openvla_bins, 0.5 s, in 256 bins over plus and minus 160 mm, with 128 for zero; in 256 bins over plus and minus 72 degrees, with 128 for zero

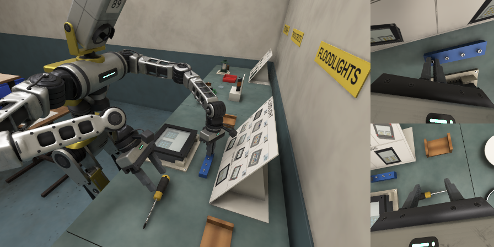R -82 158 559, 52 81 28, -29 47 -83, 60. L 110 126 849, -4 86 50, -73 32 -61, 8. Base. Camera 566, 4 -86 -50

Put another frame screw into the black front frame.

146 126 147 128 118 132 122 128 119 123 128 128 128 0 128 128 128
